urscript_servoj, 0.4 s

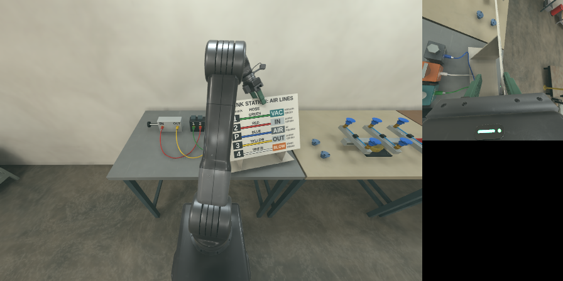R joints 8 43 59 -36 95 64, 581 -259 329, -34 -54 -77, -84 -20 50, 49. Torso joints 523. Base. Head 0 45. Camera -86 -1 707, 71 0 -71, 0 -100 0
servoj([0.1412, 0.7545, 1.0316, -0.6241, 1.6563, 1.1139])
rq_move(141)
set_torso([0.523])
set_base([0.000, 0.000, 0.0000])
set_head([0.0005, 0.7815])

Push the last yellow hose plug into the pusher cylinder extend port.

servoj([0.1409, 0.7521, 1.0340, -0.6222, 1.6504, 1.1181])
rq_move(47)
set_base([0.000, 0.000, -0.0002])
